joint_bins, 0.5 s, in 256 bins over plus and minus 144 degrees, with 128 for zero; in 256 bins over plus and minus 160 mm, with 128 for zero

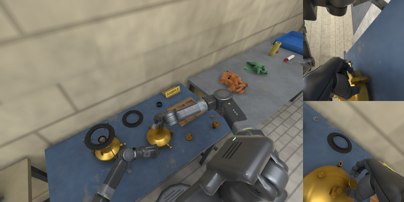R joints 83 34 -98 109 43 -76 87, 487 -95 97, 0 0 -100, 100 -5 0, 35, tips 16 21 125, 24 72 125, 6 72 126, -10 40 66, -21 39 60. L joints 45 42 -65 105 104 -51 -116, 378 20 54, 43 -57 -71, 76 65 -6, 15, tips 15 -26 125, 15 -68 125, 7 -43 74, -10 -40 66, -22 -39 60. Torso joints 361. Base. Camera 39 205 939, 59 -33 -74, -54 -84 -5

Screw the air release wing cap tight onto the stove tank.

133 129 130 130 134 125 126 83 127 131 128 128 126 129 128 125 128 128 128 128 128 128 128 130 133 130 134 129 127 132 40 128 128 128 128 128 128 128 128 128 128 128 128 128 128 128 127 128 128 128
